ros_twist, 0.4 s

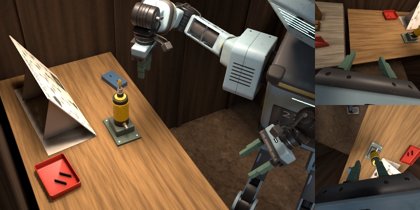R 207 -561 296, 0 0 -100, 99 13 0, 41. L 343 -126 226, 45 -55 -70, -78 -63 -1, 68. Base. Camera 1080 -54 1078, -65 -34 -68, -49 87 4

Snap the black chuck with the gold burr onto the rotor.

right_twist: {linear: {x: -0.002, y: 0.005, z: 0.001}, angular: {x: -0.01, y: 0.00, z: 0.00}}
right_gripper: {position: 0.041}
left_twist: {linear: {x: 0.000, y: 0.000, z: 0.000}, angular: {x: 0.00, y: 0.00, z: 0.00}}
left_gripper: {position: 0.068}
cmd_vel: {linear: {x: 0.000, y: 0.000}, angular: {z: 0.000}}
